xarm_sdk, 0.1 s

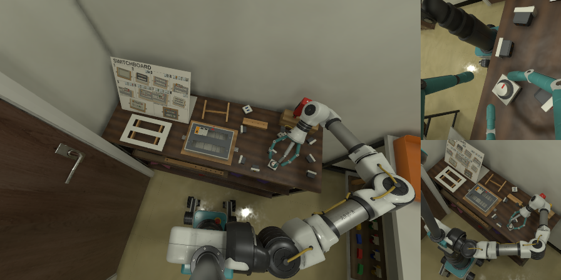R 408 -306 77, -60 33 -73, 64 -35 -68, 63, tips 0 -38 199, 33 19 200, -33 19 199. Base. Camera 162 -5 953, 36 4 -93, 9 -100 -1
arm.set_servo_cartesian([407.9, -306.1, 77.5, -136.8, 0.0, 60.9])
arm.set_gripper_position(308)
arm.move_thumb(0.0, -38.3, 199.4)
arm.move_index(32.8, 18.8, 199.6)
arm.move_middle(-32.9, 19.2, 199.2)
base.move(0.0, 0.0, 0.0)

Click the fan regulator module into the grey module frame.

arm.set_servo_cartesian([406.8, -305.8, 72.1, -136.8, 0.0, 60.8])
arm.set_gripper_position(311)
arm.move_index(32.2, 19.3, 199.7)
arm.move_middle(-33.3, 19.5, 199.8)
base.move(0.1, -0.1, 0.0)
